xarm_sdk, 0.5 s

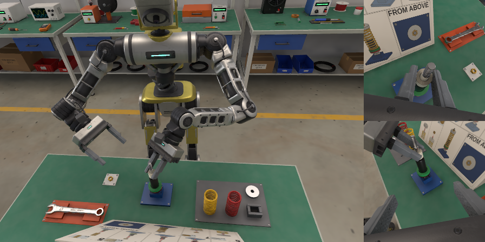R 451 -159 186, 37 71 -60, 89 -46 0, 95. L 516 -22 146, 50 -52 -69, -72 -70 0, 24. Base. Camera 917 106 740, -74 -3 -67, 0 100 -5
right.set_servo_cartesian([450.5, -159.2, 185.9, 179.7, -53.1, 62.8])
right.set_gripper_position(734)
left.set_servo_cartesian([515.5, -22.5, 146.5, 179.8, -46.3, -45.6])
left.set_gripper_position(189)
base.move(0.0, 0.0, 0.0)

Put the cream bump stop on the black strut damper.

right.set_servo_cartesian([450.7, -159.2, 185.8, 179.7, -53.1, 62.8])
left.set_servo_cartesian([514.9, -22.2, 139.6, 179.7, -46.1, -45.5])
left.set_gripper_position(312)
base.move(-0.1, 0.0, 0.0)
